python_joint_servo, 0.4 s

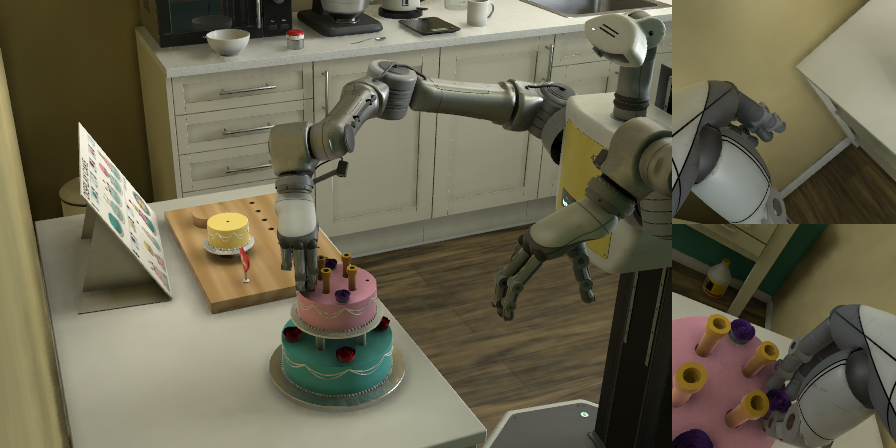R joints 101 24 -79 65 117 -55 -22, 717 133 199, 0 0 -100, 19 98 0, 17, tips 16 32 134, 26 66 137, 7 66 135, -11 47 60. L joints 83 119 -64 103 -71 69 -172, 463 500 344, 1 0 -100, -100 0 -1, 104, tips 9 10 133, 25 -112 135, 6 -113 135, -11 -113 131. Torso joints 583. Base. Camera 956 1390 947, -20 -87 -45, -97 23 -1
right.servo_j([1.770, 0.424, -1.385, 1.141, 2.035, -0.964, -0.379])
right.gripper.move(0.017)
right.move_thumb(0.016, 0.032, 0.134)
right.move_index(0.026, 0.066, 0.137)
right.move_middle(0.007, 0.066, 0.135)
right.move_ring(-0.011, 0.047, 0.060)
left.servo_j([1.443, 2.081, -1.123, 1.801, -1.243, 1.203, -3.004])
left.gripper.move(0.104)
left.move_thumb(0.009, 0.010, 0.133)
left.move_index(0.025, -0.112, 0.135)
left.move_middle(0.006, -0.113, 0.135)
left.move_ring(-0.011, -0.113, 0.131)
torso.move(0.583)
base.move(0.000, 0.000, 0.000)

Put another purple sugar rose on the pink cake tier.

right.servo_j([1.768, 0.423, -1.385, 1.140, 2.034, -0.963, -0.379])
right.gripper.move(0.025)
right.move_thumb(0.015, 0.028, 0.134)
right.move_index(0.026, 0.071, 0.136)
right.move_middle(0.007, 0.073, 0.135)
